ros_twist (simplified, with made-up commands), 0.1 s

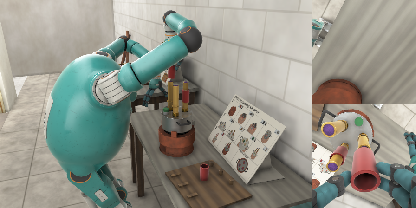R 393 50 445, 7 8 -99, -56 83 3, 30, tips 0 -24 145, 12 24 147, -12 23 147. L 363 245 191, 0 2 -100, 87 50 1, 126, tips 0 95 132, 12 -93 134, -12 -93 134. Base. Camera -86 -1190 769, 28 89 -37, 95 -30 -2

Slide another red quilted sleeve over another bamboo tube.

right_twist: {linear: {x: 0.000, y: 0.002, z: -0.020}, angular: {x: 0.00, y: 0.00, z: 0.00}}
right_gripper: {position: 0.016}
right_thumb: {thumb_x: 0.000, thumb_y: 0.000, thumb_z: 0.000}
right_index: {index_x: 0.000, index_y: 0.000, index_z: 0.000}
right_middle: {middle_x: 0.000, middle_y: 0.000, middle_z: 0.000}
left_twist: {linear: {x: 0.000, y: 0.000, z: 0.000}, angular: {x: 0.00, y: 0.00, z: 0.00}}
left_gripper: {position: 0.126}
left_thumb: {thumb_x: 0.000, thumb_y: 0.000, thumb_z: 0.000}
left_index: {index_x: 0.000, index_y: 0.000, index_z: 0.000}
left_middle: {middle_x: 0.000, middle_y: 0.000, middle_z: 0.000}
cmd_vel: {linear: {x: 0.000, y: 0.000}, angular: {z: 0.00}}
